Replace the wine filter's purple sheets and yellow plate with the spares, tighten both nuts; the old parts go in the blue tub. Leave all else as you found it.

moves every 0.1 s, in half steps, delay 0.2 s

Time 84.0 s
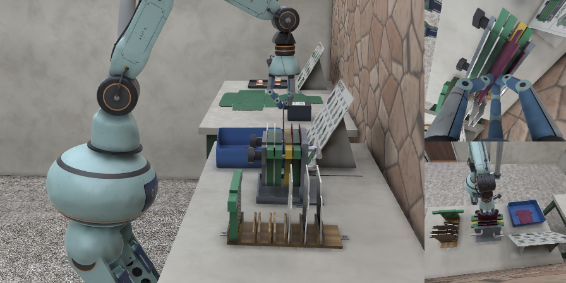C515 R552586672500600500599500489001t500490647i506505646m494505646e472494667

R507428581501500494500
R510464609498500491500
R511488624500500490500
R507496626501500489500
R499508622500500484500
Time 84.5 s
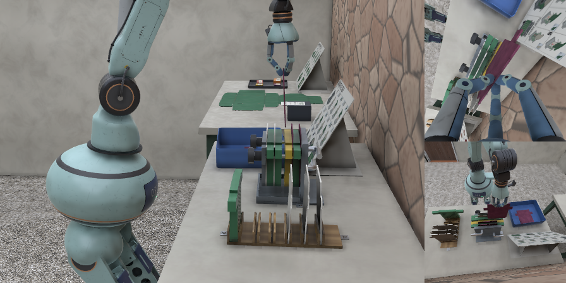C515 R554567693506600499599494489001t500490647i506505646m494505646e467492671

R489520623501498482500
R472534613500498477500
R459550606498496471500
R448562596500496467500
R440570592500494464500
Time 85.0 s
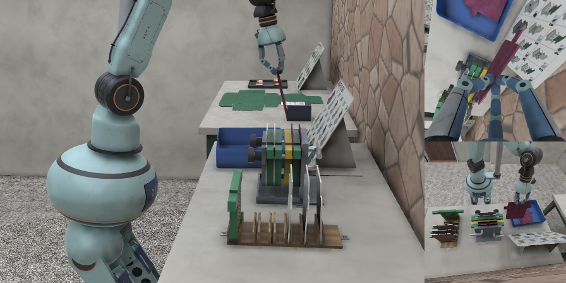C515 R551573728526597497596474491001t500490647i506505646m494505646e465492681

R438570589500494467500
R438572589500494467500
R439574588500494467500
R443572583500496467500
R453570567499496473500
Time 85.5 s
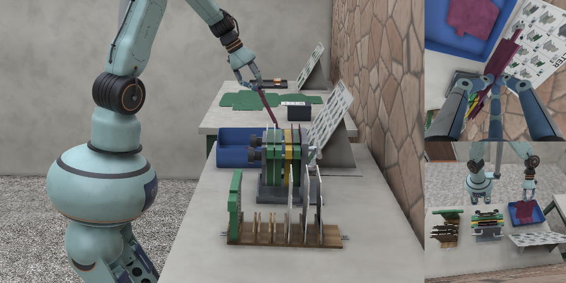C515 R537590750553585497585447495001t500490647i506505646m494505646e461492689

R467570549500498477500
R481570530501500482500
R486570521500500484500
R490570516500500484500
R490572513500498484500
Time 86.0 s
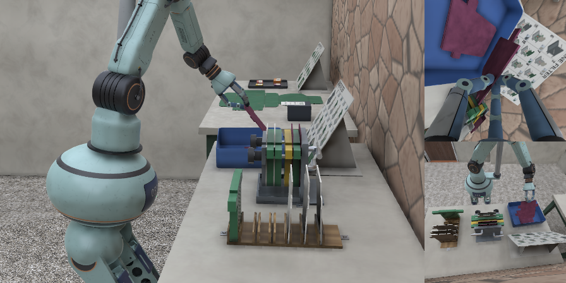C515 R528609765571570497570429498001t500490647i506505646m494505646e463501709

R491572512499498486500
R491568512500500487500
R493556511501500489500
R493542508500500490500
R497524502
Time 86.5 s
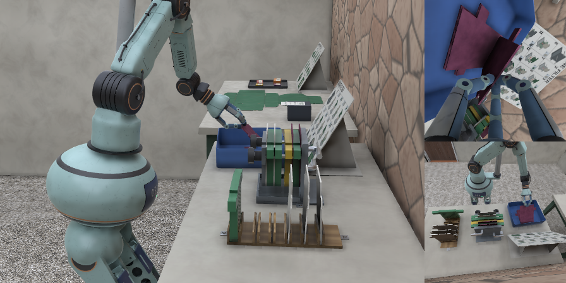C515 R526629769580559497559420498001t500490647i506505646m494505646e466517728

hold
hold
hold
Rt500507497i493495496m507495496
Rt500502499i498498499m503498499
